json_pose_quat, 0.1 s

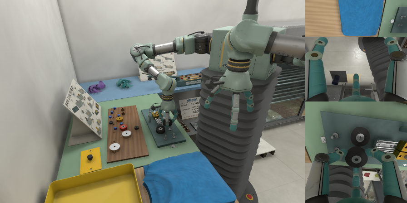R 296 -261 86, 0 0 -100, -81 -58 0, 48, tips 0 -32 146, 28 16 146, -27 16 146. L 436 122 360, 0 0 -100, 0 -100 0, 142, tips 0 82 147, 71 -41 147, -71 -41 147. Base. Camera 971 299 674, -63 -63 -46, -69 72 -4
{"right": {"position": [0.296, -0.261, 0.086], "rotation": [0.000, -0.890, 0.456, -0.001], "gripper": 0.048, "thumb": [0.000, -0.032, 0.146], "index": [0.028, 0.016, 0.146], "middle": [-0.027, 0.016, 0.146]}, "left": {"position": [0.436, 0.122, 0.360], "rotation": [0.001, -1.000, -0.001, 0.001], "gripper": 0.142, "thumb": [0.000, 0.082, 0.147], "index": [0.071, -0.041, 0.147], "middle": [-0.071, -0.041, 0.147]}, "base": [0.000, 0.000, 0.000]}

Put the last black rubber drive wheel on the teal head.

{"right": {"position": [0.276, -0.258, 0.075], "rotation": [0.002, -0.906, 0.424, 0.003], "gripper": 0.033, "thumb": [0.000, -0.020, 0.143], "index": [0.014, 0.008, 0.141], "middle": [-0.014, 0.008, 0.141]}, "left": {"rotation": [0.000, -1.000, -0.001, 0.001]}}
